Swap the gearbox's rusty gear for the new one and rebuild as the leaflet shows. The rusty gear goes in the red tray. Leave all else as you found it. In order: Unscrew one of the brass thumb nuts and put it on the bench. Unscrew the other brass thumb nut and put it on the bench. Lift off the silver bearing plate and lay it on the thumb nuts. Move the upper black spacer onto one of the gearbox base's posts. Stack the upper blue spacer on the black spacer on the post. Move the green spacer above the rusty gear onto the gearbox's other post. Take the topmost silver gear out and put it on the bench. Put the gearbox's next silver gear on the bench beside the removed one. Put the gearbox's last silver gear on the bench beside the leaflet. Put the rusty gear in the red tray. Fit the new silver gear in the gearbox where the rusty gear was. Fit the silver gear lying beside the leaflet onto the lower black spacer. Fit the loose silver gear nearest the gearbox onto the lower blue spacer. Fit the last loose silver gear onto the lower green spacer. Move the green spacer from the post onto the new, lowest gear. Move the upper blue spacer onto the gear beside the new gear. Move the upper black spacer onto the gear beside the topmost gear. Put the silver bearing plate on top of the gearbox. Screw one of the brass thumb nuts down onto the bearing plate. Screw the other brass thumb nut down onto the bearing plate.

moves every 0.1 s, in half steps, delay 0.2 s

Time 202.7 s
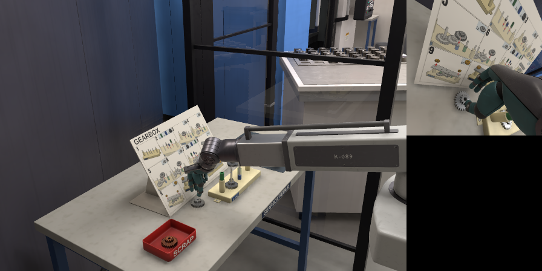C523 R487682548500600500457500590028t515526622i524569623m507569623r491531578l481532570e524627513

hold
R502510504500522500500
R504522505500540500500
R502530504500534500500
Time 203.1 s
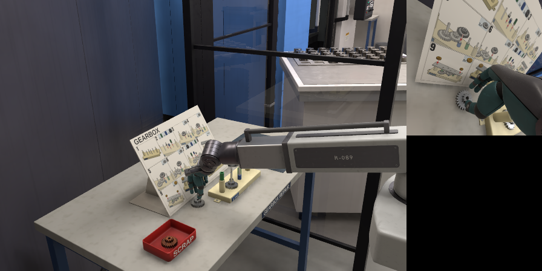C523 R487684548500600500459500591028t515526622i524569623m507569623r491531578l481532570e524628513

R501532503500518500500
R502522501
hold
hold
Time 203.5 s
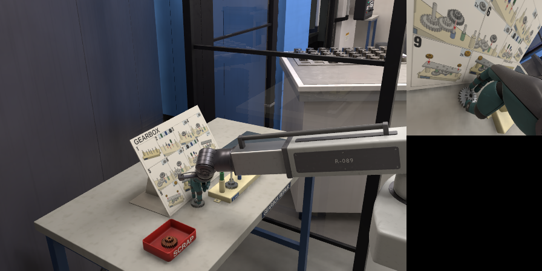C523 R488690548500600500478500598028t515526622i524569623m507569623r491531578l481532570e520633512

hold
Rt500501500i500498500m500498500
Rt500504500i500495500m500495500
hold
Rt500504500i500496500
Rt500504499i499499500m500499499l501500500
